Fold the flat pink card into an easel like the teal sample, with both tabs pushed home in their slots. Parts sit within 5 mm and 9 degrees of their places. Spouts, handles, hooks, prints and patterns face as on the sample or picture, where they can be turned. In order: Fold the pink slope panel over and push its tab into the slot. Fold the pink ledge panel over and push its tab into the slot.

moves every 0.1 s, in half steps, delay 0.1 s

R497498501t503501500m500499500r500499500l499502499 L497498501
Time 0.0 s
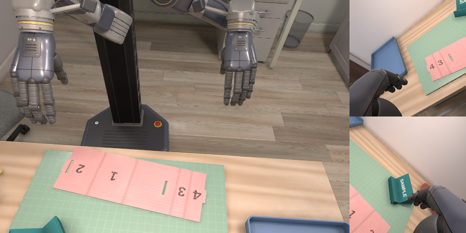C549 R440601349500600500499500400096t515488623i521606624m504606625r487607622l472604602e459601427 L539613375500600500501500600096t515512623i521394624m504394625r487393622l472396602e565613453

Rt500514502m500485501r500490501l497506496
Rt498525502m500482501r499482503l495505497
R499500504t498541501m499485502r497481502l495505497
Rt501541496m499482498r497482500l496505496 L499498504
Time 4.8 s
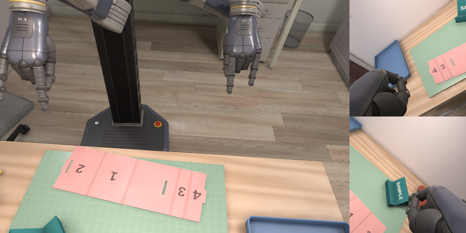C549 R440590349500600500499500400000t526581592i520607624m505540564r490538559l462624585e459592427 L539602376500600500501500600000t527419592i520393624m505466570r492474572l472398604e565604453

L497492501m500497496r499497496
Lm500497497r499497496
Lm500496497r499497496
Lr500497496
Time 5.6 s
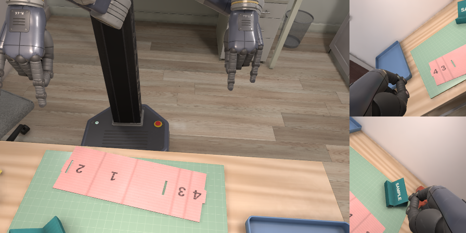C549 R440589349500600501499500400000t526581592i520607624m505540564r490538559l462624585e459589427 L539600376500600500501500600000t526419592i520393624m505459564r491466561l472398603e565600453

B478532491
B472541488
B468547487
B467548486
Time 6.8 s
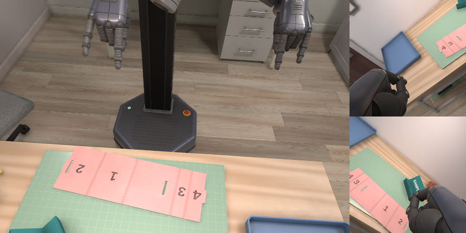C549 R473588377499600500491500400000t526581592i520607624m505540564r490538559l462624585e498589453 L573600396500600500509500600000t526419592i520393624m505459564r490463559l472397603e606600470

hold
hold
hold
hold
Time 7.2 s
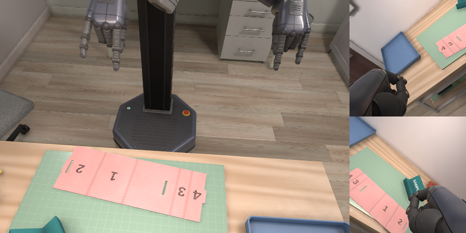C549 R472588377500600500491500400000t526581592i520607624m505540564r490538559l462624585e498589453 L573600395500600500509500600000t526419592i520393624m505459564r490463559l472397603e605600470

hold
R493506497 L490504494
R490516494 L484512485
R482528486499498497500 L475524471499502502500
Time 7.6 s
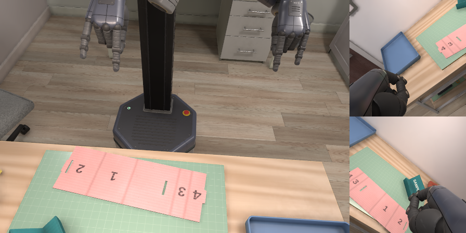C549 R472589377500600500491500400000t526581592i520607624m505540564r490538559l462624585e498589453 L572601394500600500509500600000t526419592i520393624m505459564r490463559l472397603e605601470

R476540478497498497500 L465532457497504503500
R468552471497500497500 L454542446497506503500
R463560469496500494500 L447548437497506501500
R462564466496498494500e481528488 L442552433497504501500e480518452
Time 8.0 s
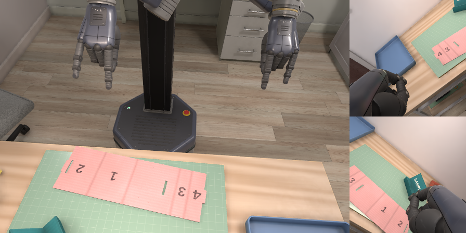C549 R466599371502600499492499400000t526581592i520607624m505540564r490538559l462624585e495594451 L564609383498600499513501599000t526419592i520393624m505459564r490463559l472397603e602605463

R462564466495498496500 L442552433497504503500e479516455
R464562467495498496500 L444552433497506503500e474520456
R464564467498498495500 L444552433497506503500e470520454
R462564466498500495500 L445552432497506503500e469518454
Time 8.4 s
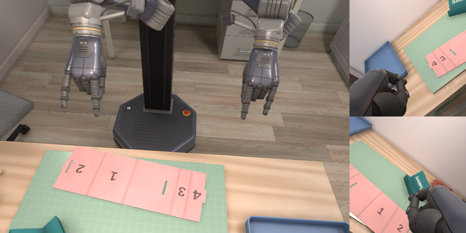C549 R458614363506600496493497400000t526581592i520607624m505540564r490538559l462624585e490600448 L551621368496600498517502599000t526419592i520393624m505459564r490463559l472397603e597608452

R462564466495500496500 L443552431495506502500e469514454
R462564464495498496500 L443554431494506504500e467512453
R462564466495498496500 L445552432496504505500
R462564466495498496500 L445552432497504503500
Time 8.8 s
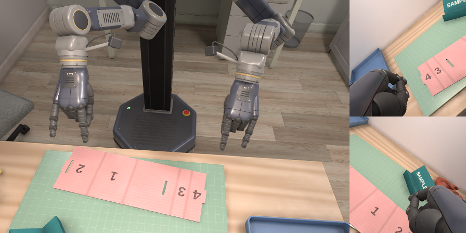C549 R450629354509599494494495400000t526581592i520607624m505540564r490538559l462624585e484606444 L538634352493600497521505598000t526419592i520393624m505459564r490463559l472397603e590611442

R462564466496500494500 L445552432495506502500
R462564466496500494500 L445552432495506502500
R464562465495498496500e466510476 L445550432497504503500
R464562467497498497500 L445550432496504505500
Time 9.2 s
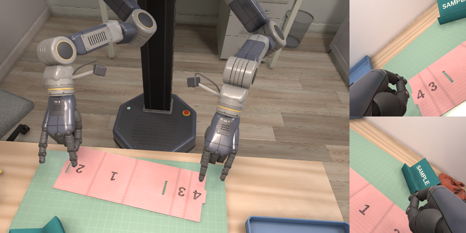C549 R442644346513599492495492400000t526581592i520607624m505540564r490538559l462624585e477611439 L526646337491599495525507596000t526419592i520393624m505459564r490463559l472397603e580613431

R465560467497498497500 L447548432494504504500
R468556471495500496500 L454542442497504503500e447486454
R473544477495500496500 L461534451497504503500e451484460
R480530484 L473522464e461490472
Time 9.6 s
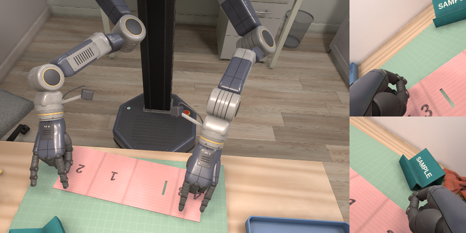C549 R435657338516598490496490401000t526581592i520607624m505540564r490538559l462624585e468613434 L515657323488599495529508595000t526419592i520393624m505459564r490463559l472397603e568611420

R488518491 L485512479e472494483
R496506499498500499500 L493504491497500501500
R499500502
hold
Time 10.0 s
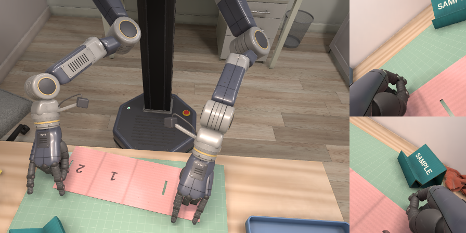C549 R433660336517598489496489401000t526581592i520607624m505540564r490538559l462624585e465614433 L511660318487599493530510595000t526419592i520393624m505459564r490463559l472397603e562609416

L501496503
L501498503
R499504502 L499504502
R499510504 L499510502
R499518504 L500516504
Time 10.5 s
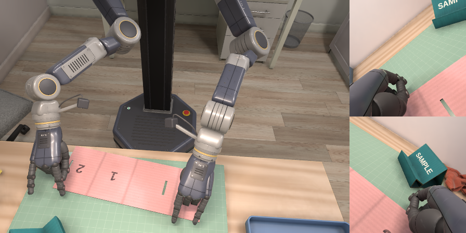C549 R433661336517598489496489401000t526581592i520607624m505540564r490538559l462624585e465614433 L511661318487599493529510595000t526419592i520393624m505459564r490463559l472397603e562610416

R500522504 L502520507
R500520504 L502520507
R502514507 L502514507
R500508506 L500506511
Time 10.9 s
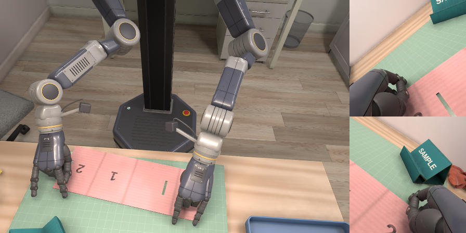C549 R433666337517598489496489401000t526581592i520607624m505540564r490538559l462624585e464616434 L512665319487599493529510595000t526419592i520393624m505459564r490463559l472397603e561611417

R502502507 L501502515
R501500509 L501500520
R500500511 L501498524
R499500513 L503500531
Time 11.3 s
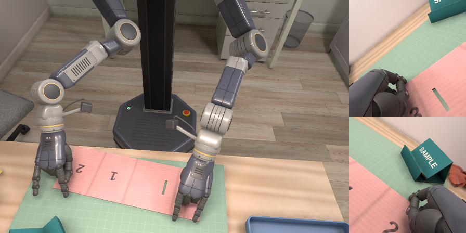C549 R433666338517598488496489401000t526581592i520608623m505540564r490538559l462624585e464617435 L512666322487599493529511595000t526419592i520392623m505459564r490463559l472397603e563613419

R499500513 L502500535
R499498513 L502498535e519510518
R499498513 L500500534e517508517
R500500511 L501500530
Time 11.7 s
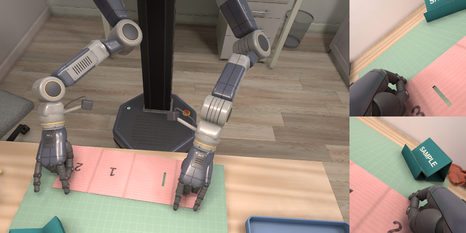C549 R434666340517598489496489401000t526581592i520608623m505540564r490538559l462624585e465618437 L513666329487599493529511595000t526419592i520392623m505459564r490463559l472397603e567617424

R501500509 L501498526
L501498520
R500500504 L499500515
hold
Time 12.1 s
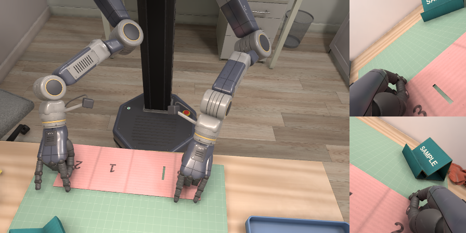C549 R434666342517598489496489401000t526581592i520608623m505540564r490538559l462624585e466618438 L513666334487599493529511595000t526419592i520392623m505459564r490463559l472397603e570619428

hold
hold
R499494502e501490492 L499492502500502500500
R497488501499498497500 L500486500500504500500
R496484499498498495500 L501484496502506501500
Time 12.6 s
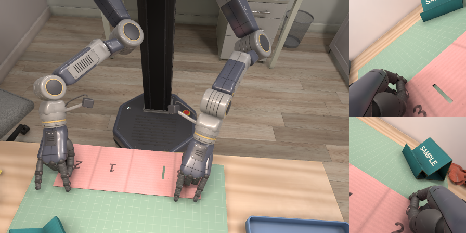C549 R434666342517598489496489401000t526581592i520608623m505540564r490538559l462624585e466618438 L513666334487599493530511595000t526419592i520392623m505459564r490463559l472397603e570619429

R495484502497498492500 L501484498501508503500
R490486520497498490500 L489486506501510503500
R482492542495498490500 L476490519501512503500
R476496563495496490500 L455492534501514503500
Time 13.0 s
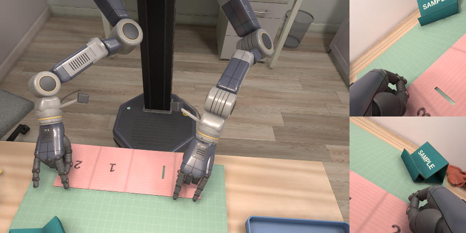C549 R433663343522597487497488401000t526581592i520607624m505540564r490538559l462624585e466618437 L513663334485599495535510593000t526419592i520393624m505459564r490463559l472397603e571617428

R471496577495496490500e499526525 L438494545501512503500
R472498573494496487500e496522522 L424494552501512503500
R474502563496496488500e491520518 L419496555501514503500
R476506557497496490500e488518515 L419496555501512503500
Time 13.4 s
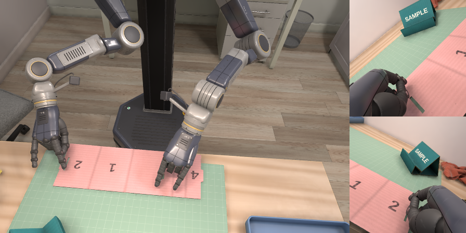C549 R428662358531594484498483401000t526581592i520607624m505540564r490538559l462624585e466623443 L500662343483599497544510589000t526419592i520393624m505459564r490463559l472397603e569620429

R478508556497496490500e490516515 L419498555501510503500
R478506556497496490500 L423498554501510503500
R480506552497498492500 L430498548501510503500e479506494
R483506538498498495500 L448498536501506503500e484502492
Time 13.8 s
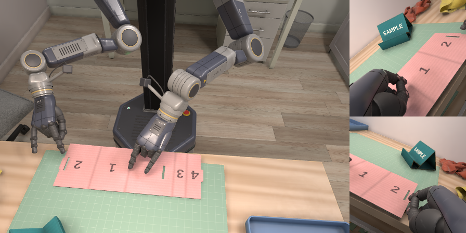C549 R423664370538591482500481402000t526581592i520607624m505540564r490538559l462624585e464627448 L482661355481598500551510585000t526419592i520393624m505459564r490463559l472397603e564623429

R490504526500498496500 L467498524499504502500
R494502515 L484498513
hold
hold
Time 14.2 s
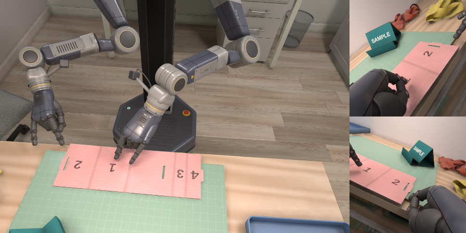C549 R421665376541589481500479402000t526581592i520607624m505540564r490538559l462624585e462630450 L474661361480598500554511583000t526419592i520393624m505459564r490463559l472397603e562623428

hold
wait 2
R502500501 L502500501
L503500499
R502498501
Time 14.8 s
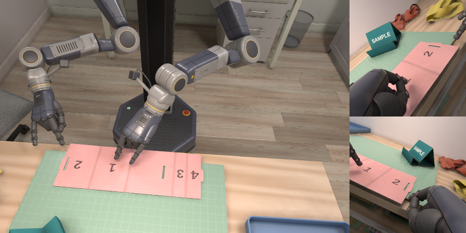C549 R421665376541589481500480402000t526581592i520607624m505540564r490538559l462624585e462630450 L474661360480598500554511583000t526419592i520393624m505459564r490463559l472397603e562623428

hold
hold
R499506502 L499504504
R499512502 L499512504
R499516502 L500518504
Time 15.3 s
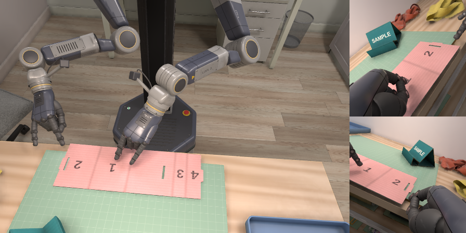C549 R421665376541589481500480402000t526581592i520607624m505540564r490538559l462624585e462630450 L474662360480598500554511583000t526419592i520393624m505459564r490463559l472397603e562623428

R501518503 L500518504
R501516503 L501516503
R502510501 L503514503
R508504501 L504512506
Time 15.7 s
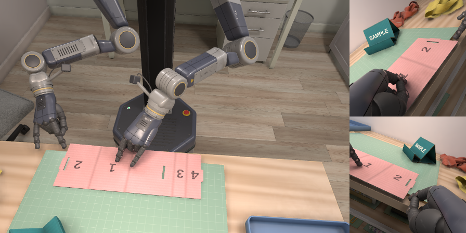C549 R421669376541589481500480402000t526581592i520607624m505540564r490538559l462624585e462630451 L474665361480598500554511583000t526419592i520393624m505459564r490463559l472397603e561625430

R515500499 L504512506503500499500
R516500498
R513498499 L501510503
R509492499
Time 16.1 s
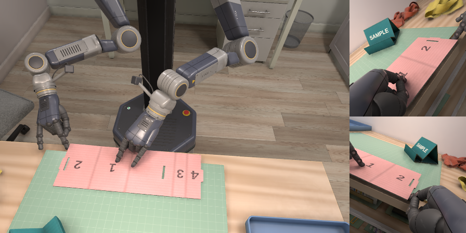C549 R423670376541589481500480402000t526581592i520607624m505540564r490538559l462624585e463630452 L475666361479598500554512583000t526419592i522390623m505459564r490463559l472397603e562626431

R506484500e507492492
R507470498
R511458498
R518452498
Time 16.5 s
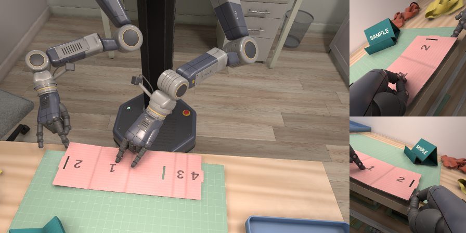C549 R424666375541589481499480402000t526581592i519606624m505540564r490538559l462624585e465629451 L475666361479598499554513583000t526419592i521390623m505459564r490463559l472397603e562626431

R524452499
R530454499
R533458498
R536464497e523486502
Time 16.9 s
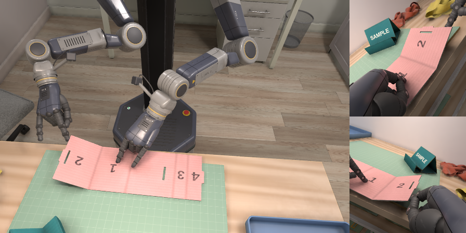C549 R428657375540589481499480402000t526581592i518606624m505540564r490538559l462624585e468627452 L475666361479598499554513583000t526419592i520390623m505459564r490463559l472397603e562626431

R533472498e523486502
R526482499
R520490499
R511494500
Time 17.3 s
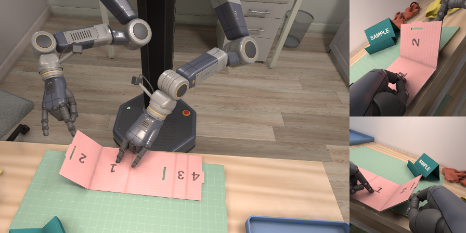C549 R434651375540589481499479402000t526581592i519607624m505540564r490538559l462624585e472625452 L475666361479598499554513583000t526419592i521390623m505459564r490463559l472397603e562626431

hold
hold
hold
R491514501
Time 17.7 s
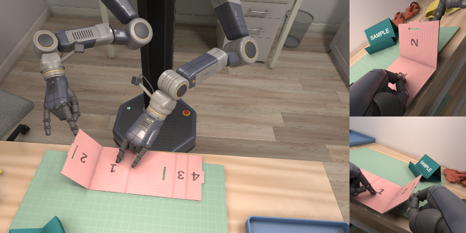C549 R436650374541589481499480402000t526581592i519607624m505540564r490538559l462624585e473625453 L475666361479598499554513583000t526419592i521390623m505459564r490463559l472397603e562626431

R478528502
R468538505
R466546504 L499508504503502497500
R468552505500502500500 L497504501503504497500
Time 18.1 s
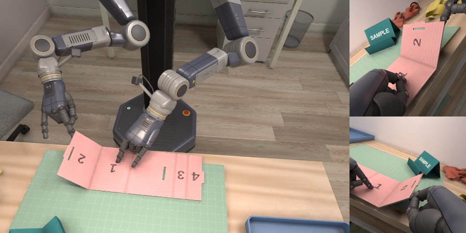C549 R432655375541589481500480402000t526581592i520607624m505540564r490538559l462624585e470627452 L475666361478598499554513583000t526419592i521390623m505459564r490463559l472397603e562626431

R473550504e483510500 L494498498503506497500
R481534504497502501500e490504498 L492488493503508497500
R490518503 L499478487501510496500
R497506501498504506500 L529472481499512497500
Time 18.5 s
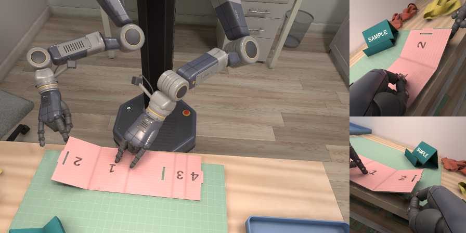C549 R426665375541589480499479402000t526581592i520607624m505540564r490538559l462624585e466629452 L474665360479598501557512581000t525419592i521392623m505459564r490463559l472397603e562624429

R503500499497506507500 L560472478498514499500
R505498498496508509500 L583476479497516501500e547478505
R506500496496510509500 L593482480497516501500e547480512
R506500496496510509500 L590492488498516499500e538488517
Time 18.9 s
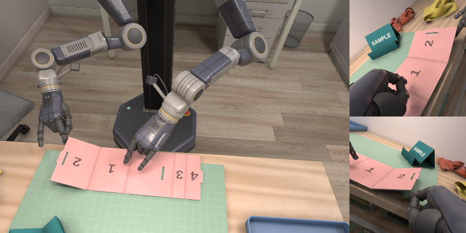C549 R426666375535591477496477403000t526581592i520607624m505540564r490538559l462624585e468629455 L486660355480598501566512574000t525419592i521393624m505459564r490463559l472397603e569619428

R503500497496508509500 L583500496498516499500e531496520
R501500498497506507500 L578506502498514499500e527502525
R501500498499504504500 L575510505498512499500e522502526
R500500500499502502500 L560510506498508499500
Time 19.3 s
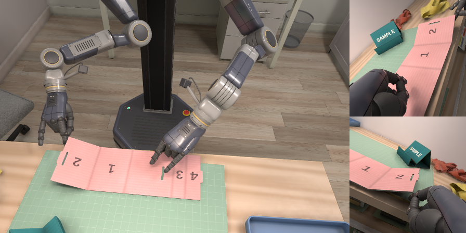C549 R426667373528592473491474404000t526581592i520607624m505540564r490538559l462624585e472628459 L505660353480598502574513566000t525419592i521393624m505459564r490463559l472397603e576618433

L541508505500504500500
L519504505500502500500
L503500503
hold
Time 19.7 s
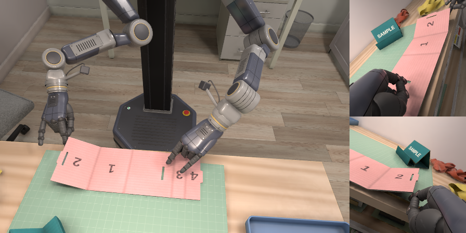C549 R426667373527592472491474404000t526581592i520607624m505540564r490538559l462624585e473628459 L515661353480598502576514563000t525419592i521393624m505459564r490463559l472397603e579619437

hold
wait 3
L497498501
hold
hold
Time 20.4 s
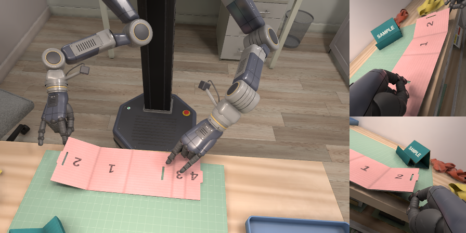C549 R426667373527592472491474404000t526581592i520607624m505540564r490538559l462624585e473628459 L515661353480598502576514563000t525419592i521393624m505459564r490463559l472397603e579619437

hold
R497500501 L497506503
R494500498 L495512502
R493502497 L493516502
R494502498500498500500 L495518502
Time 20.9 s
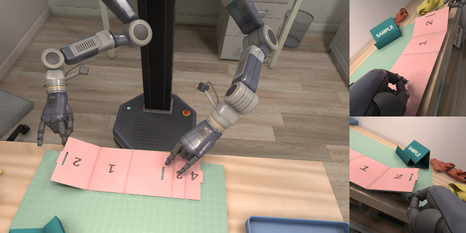C549 R426667372527592472491474404000t526581592i520607624m505540564r490538559l462624585e472628459 L514663353480598502576514563000t525419592i521393624m505459564r490463559l472397603e578620437

R500500500 L499518504
R508498501 L502516505
R515490501 L504516506
R517480500 L505516504
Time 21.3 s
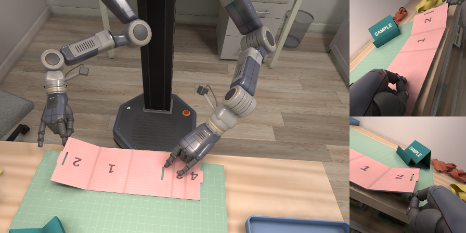C549 R427667372527592473492474404000t526581592i520607624m505540564r490538559l462624585e472628458 L514667354480598501576515563000t525419592i521391623m505459564r490463559l472397603e577621438

R520468499 L503514503
R529456498
R540446496 L501512503
R549442495e537470504
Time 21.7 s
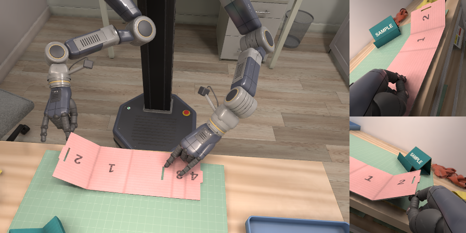C549 R432659372527592472491474404000t526581592i520607624m505540564r490538559l462624585e475626459 L515667354478598500576517563000t525419592i522389622m505459564r490463559l472397603e577622439

R555444496e542466508
R560448495e540468513
R563450497e538468517
R564452495
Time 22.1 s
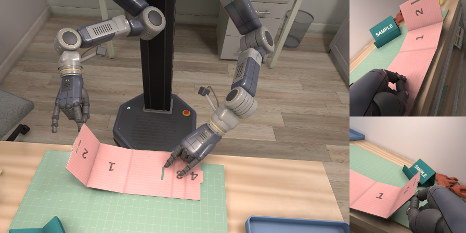C549 R444647371527592472491474404000t526581592i520607624m505540564r490538559l462624585e484619461 L515667354478598500576517563000t525419592i522389622m505459564r490463559l472397603e577622439

R569460494
R572468496
R577478495e533468532
R579486494e530468533
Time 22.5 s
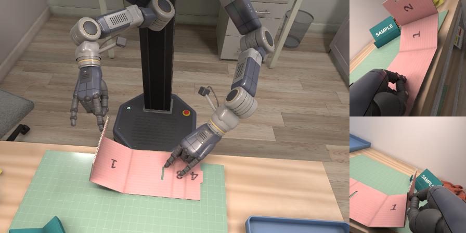C549 R460638369527592472491474404000t526581592i519607623m505540564r490538559l462624585e492612467 L515667354478598500576517563000t525419592i522389622m505459564r490463559l472397603e577622439

R580498492e523474535
R578508493
R573520494
R569530494
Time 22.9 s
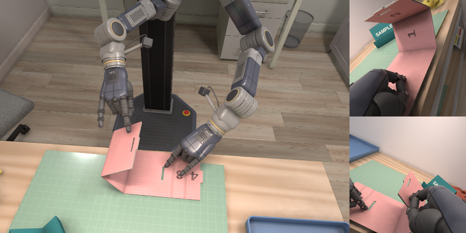C549 R478638368527592472491474404000t526581592i520608623m505540564r490538559l462624585e497606475 L515667354478598500576517563000t525419592i522389622m505459564r490463559l472397603e577622439

R557538496
R545540496501498503500
R529542496501490509500
R514540497499482513500e485526494
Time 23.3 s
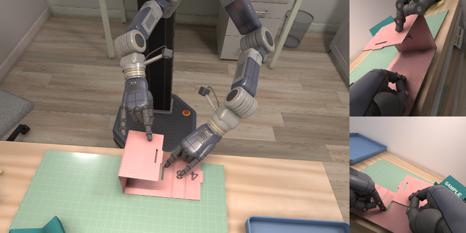C549 R490646366526593473494474404000t526581592i521608623m505540564r490538559l462624585e498606479 L515667354478598500576517563000t525419592i522388622m505459564r490463559l472397603e577622439

R501534496500476517500
R495526496498474521500
R493520497499478519500
R493516497499482513500
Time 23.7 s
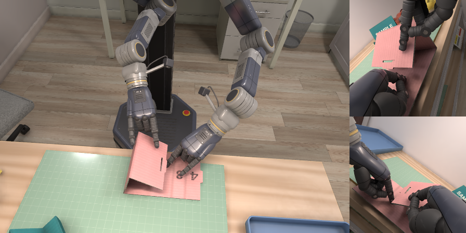C549 R490653366517596476515473405000t526581592i521608623m505540564r490538559l462624585e493613478 L515667354478598500576517563000t525419592i522388622m505459564r490463559l472397603e577622439

R494508498500490506500
hold
R497502501
hold
